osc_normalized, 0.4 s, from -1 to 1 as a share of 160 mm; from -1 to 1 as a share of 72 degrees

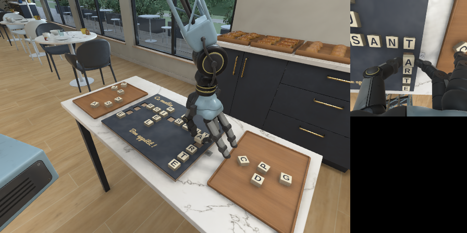R 536 -323 62, 1 -1 -100, -34 -94 1, 27, tips 0 -27 176, 30 115 165, 0 24 178, -30 119 162. Camera 58 -404 485, 76 29 -58, 36 -93 1

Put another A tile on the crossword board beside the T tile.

[-0.007, 0.006, -0.003, 0.000, 0.003, -0.002, 0.84, 0.000, 0.000, 0.000, 0.000, 0.000, 0.000, 0.000, 0.000, 0.000, 0.000, 0.000, 0.000]
